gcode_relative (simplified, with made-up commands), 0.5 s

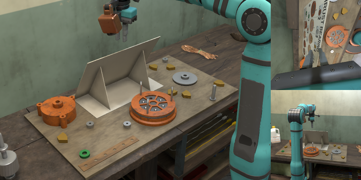R 659 28 286, 1 0 -100, -93 -36 -1, 20. Camera -311 791 841, 64 -55 -54, -65 -76 0

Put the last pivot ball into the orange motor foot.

G91 G1 X65.4 Y8.3 Z-99.6 A0.1 B0.1 C-9.6 S20.2
